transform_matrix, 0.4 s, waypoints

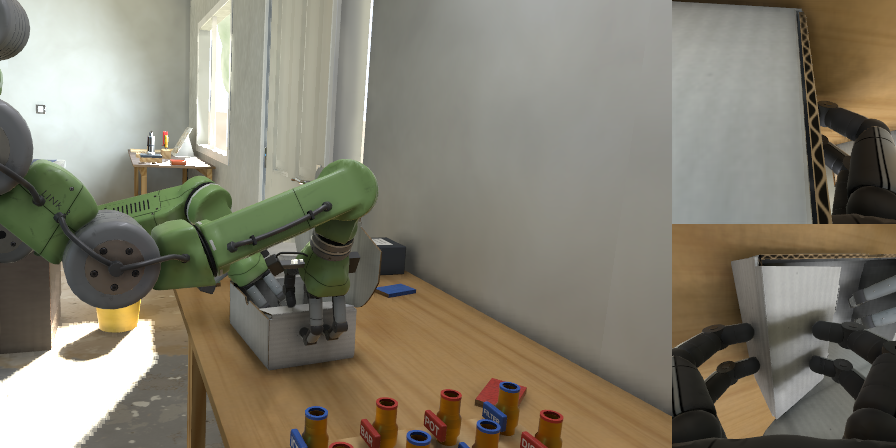R 539 -48 65, -1 47 -88, -3 88 47, 48, tips 18 -32 131, 18 32 131, -18 32 131, -18 -32 131. L 549 141 17, 56 3 -83, -5 100 1, 5, tips 18 11 129, 18 -9 128, -18 -10 129, -18 11 129. Base. Camera 213 -852 372, 41 90 -17, 91 -40 6
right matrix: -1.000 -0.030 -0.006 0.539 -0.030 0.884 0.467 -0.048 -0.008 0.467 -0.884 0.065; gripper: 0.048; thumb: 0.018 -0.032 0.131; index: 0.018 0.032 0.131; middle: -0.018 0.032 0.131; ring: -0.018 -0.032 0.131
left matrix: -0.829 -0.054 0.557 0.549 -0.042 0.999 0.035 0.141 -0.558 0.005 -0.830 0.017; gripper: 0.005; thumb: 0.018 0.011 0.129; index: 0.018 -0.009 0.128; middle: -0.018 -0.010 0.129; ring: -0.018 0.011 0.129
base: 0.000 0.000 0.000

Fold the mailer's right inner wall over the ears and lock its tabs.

right matrix: -0.998 -0.039 0.045 0.542 -0.031 0.983 0.181 -0.050 -0.051 0.179 -0.983 0.035; gripper: 0.039; thumb: 0.018 -0.028 0.130; index: 0.018 0.026 0.130; middle: -0.018 0.025 0.129; ring: -0.018 -0.025 0.129
left matrix: -0.816 -0.054 0.575 0.548 -0.042 0.999 0.033 0.141 -0.576 0.003 -0.817 0.011; gripper: 0.000; thumb: 0.018 -0.004 0.117; index: 0.018 0.014 0.110; middle: -0.018 0.014 0.109; ring: -0.018 -0.014 0.109
